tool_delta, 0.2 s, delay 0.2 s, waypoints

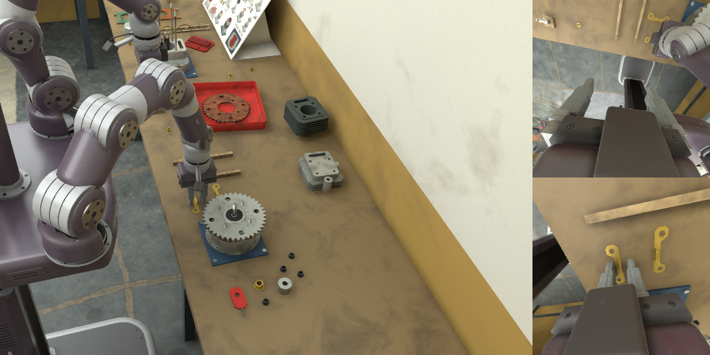R -89 1183 1135, 0 100 0, 95 0 32, 24. L -214 888 1226, 1 100 1, 32 1 -95, 94. Base. Camera 1199, 6 69 72, 100 -9 0

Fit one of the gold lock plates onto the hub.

R500500500500500500476 L500500500499499499500 B500501500
